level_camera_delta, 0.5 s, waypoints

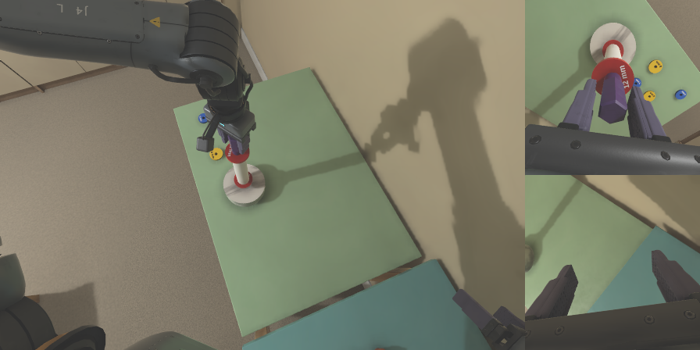R 442 540 -74, -1 80 60, 91 25 -33, 94. L -65 507 282, 0 100 -1, -82 1 58, 41. Base. Head 19 69. Camera 856, 0 93 36, 100 0 0

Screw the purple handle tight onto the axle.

R500500500 L500500500500500500460 B500500500
